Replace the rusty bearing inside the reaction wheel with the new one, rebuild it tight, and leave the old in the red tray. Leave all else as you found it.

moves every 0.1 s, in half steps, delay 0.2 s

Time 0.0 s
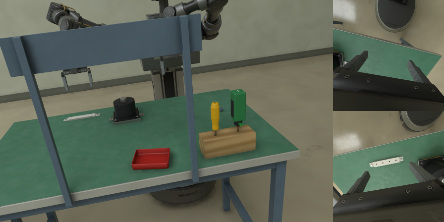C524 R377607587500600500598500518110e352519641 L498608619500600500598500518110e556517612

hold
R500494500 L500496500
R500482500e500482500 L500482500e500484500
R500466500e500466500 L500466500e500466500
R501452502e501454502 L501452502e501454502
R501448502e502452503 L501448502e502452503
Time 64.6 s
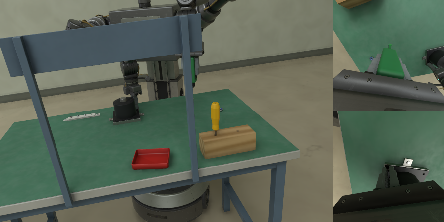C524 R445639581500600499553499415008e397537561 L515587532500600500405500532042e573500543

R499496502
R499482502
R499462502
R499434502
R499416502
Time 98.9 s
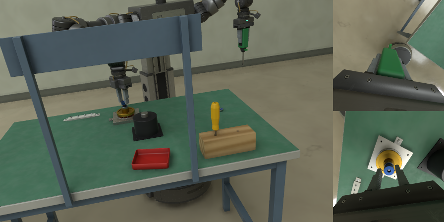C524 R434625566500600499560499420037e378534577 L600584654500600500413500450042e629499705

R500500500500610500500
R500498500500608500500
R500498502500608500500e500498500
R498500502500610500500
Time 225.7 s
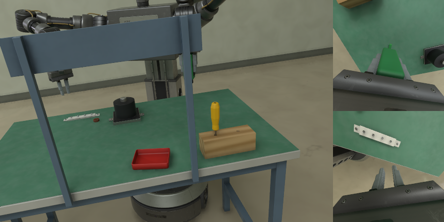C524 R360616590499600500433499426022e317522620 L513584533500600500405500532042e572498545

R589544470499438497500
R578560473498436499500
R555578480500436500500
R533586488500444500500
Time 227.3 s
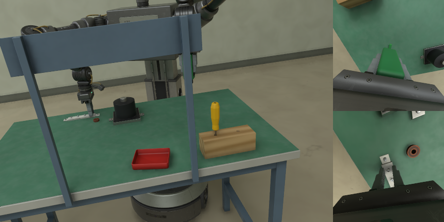C524 R386642581500600500508500400022e335541590 L513584533500600500405500532042e572498545

hold
hold
hold
R500486500
R500458500
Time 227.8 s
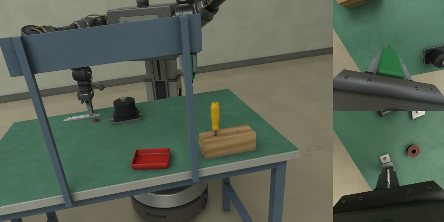C524 R386642581500600500508500400008e335541590 L513584533500600500405500532042e572498545

R514432499500494500500
R537414497500484500500
R563420489500478500500e556424462
R586436475500476500500
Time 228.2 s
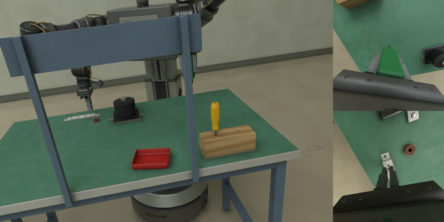C524 R388632581500600500511500401008e337531588 L513584533500600500405500532042e572498545

R601454468502476501500
R608470470502476501500
R610478485500476500500
R612482505499476497500e613484454
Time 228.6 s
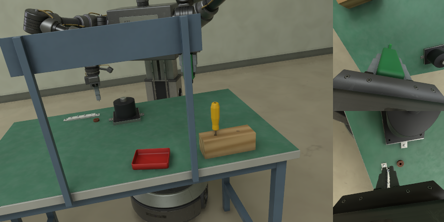C524 R406619576499600500528500404008e356521576 L514584533500600500405500532042e572498545

R612488524499476497500e616484461
R609494536498478499500
R598502535500478500500
R580516523500482500500
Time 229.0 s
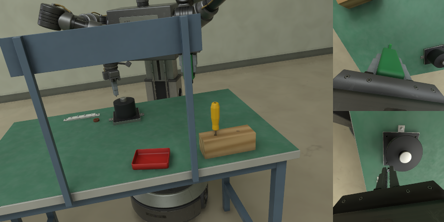C524 R430616577500600500545500410008e381518567 L513584533500600500405500532042e572498545

R552540511501488498500
R523570505
R503580499
R497572501
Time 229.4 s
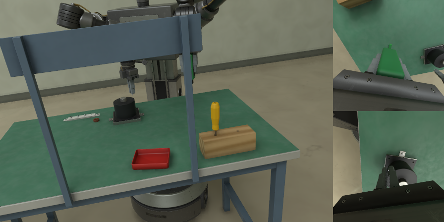C524 R445622581500600500554500416008e395526563 L514584533500600500405500532042e572498545

R497550501
R499522502
hold
hold
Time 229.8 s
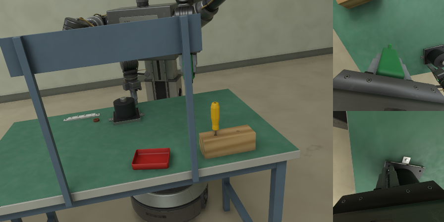C524 R444635581500600500554500416008e395536562 L513584533500600500405500532042e572498545

R500498500500498500500
hold
R500500500
hold
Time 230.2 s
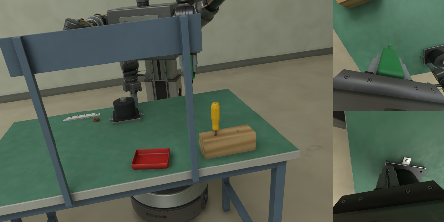C524 R445635581500600500555500416008e396536562 L513584533500600500405500532042e572498545

R499504502
R498508499
R498512499
R498512499
R499510502
